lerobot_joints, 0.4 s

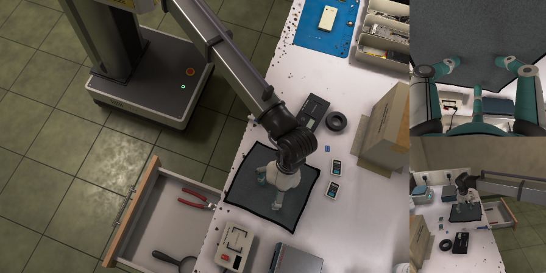R joints 36 206 206 -9 -81 -19, 749 -556 282, 4 -21 -98, 96 -28 10, 73, tips 0 -45 147, 38 22 147, -39 23 146. Torso joints 532. Camera 637 -836 1242, -14 35 -93, 93 36 0
{"j1.pos": 36.1, "j2.pos": 206.5, "j3.pos": 206.4, "j4.pos": -8.6, "j5.pos": -80.7, "j6.pos": -18.7, "grip.pos": 52, "thumb_x.pos": 0.0, "thumb_y.pos": -45.1, "thumb_z.pos": 146.6, "index_x.pos": 38.1, "index_y.pos": 22.0, "index_z.pos": 146.6, "middle_x.pos": -38.7, "middle_y.pos": 22.5, "middle_z.pos": 146.2, "t1.pos": 531.8}

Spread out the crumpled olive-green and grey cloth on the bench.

{"j1.pos": 36.3, "j2.pos": 207.1, "j3.pos": 207.1, "j4.pos": -7.8, "j5.pos": -79.9, "j6.pos": -23.2, "grip.pos": 53, "thumb_x.pos": 0.0, "thumb_y.pos": -44.7, "thumb_z.pos": 145.9, "index_x.pos": 41.3, "index_y.pos": 23.1, "index_z.pos": 146.7, "middle_x.pos": -38.6, "middle_y.pos": 22.6, "middle_z.pos": 146.2, "t1.pos": 531.6}
